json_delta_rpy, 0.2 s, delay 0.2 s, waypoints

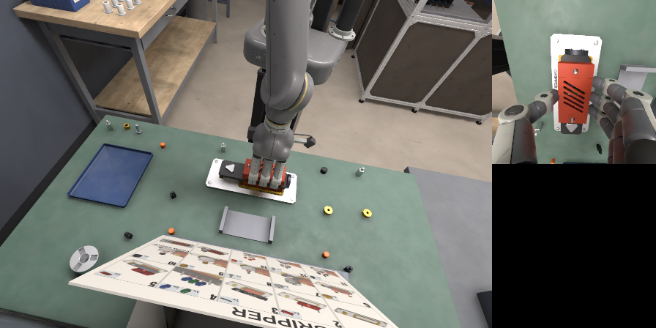R 416 137 82, 0 0 -100, 95 31 0, 52, tips 0 -38 175, 30 37 177, 0 37 178, -30 37 178. Base. Camera 817 231 641, -56 -22 -80, -47 88 9

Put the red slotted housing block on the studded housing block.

{"arm": {"position": {"x": 0.2, "y": 0.1, "z": -6.2}, "rotation": {"roll": -0.2, "pitch": 0.6, "yaw": -0.1}, "grip": 0.25, "thumb": {"thumb_x": 0.0, "thumb_y": 1.0, "thumb_z": 0.0}, "index": {"index_x": 0.0, "index_y": -1.0, "index_z": 0.0}, "middle": {"middle_x": 0.0, "middle_y": -1.0, "middle_z": 0.0}, "ring": {"ring_x": 0.0, "ring_y": -1.0, "ring_z": 0.0}}}
